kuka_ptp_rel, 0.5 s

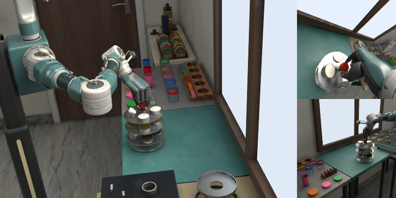R joints 80 68 -80 137 53 -111 114, 419 -264 1001, 1 0 -100, 59 -80 1, 18, tips 15 24 124, 15 69 126, 6 44 74, -10 40 66, -21 40 59. Torso joints 704. Base. Camera 23 -1631 1745, 26 85 -46, 94 -34 -9

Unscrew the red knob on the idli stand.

PTP_REL {A1 -1.38, A2 11.46, A3 0.91, A4 3.10, A5 -2.46, A6 22.81, A7 -28.71}
GRIP(1.5)
SET_thumb({thumb_x 0.5, thumb_y 7.4, thumb_z -2.2})
SET_index({index_x 1.5, index_y -7.6, index_z -2.6})
SET_middle({middle_x -0.2, middle_y 0.1, middle_z -3.2})
SET_ring({ring_x 0.1, ring_y 0.1, ring_z -2.9})
SET_little({little_x -0.3, little_y 0.0, little_z -3.1})
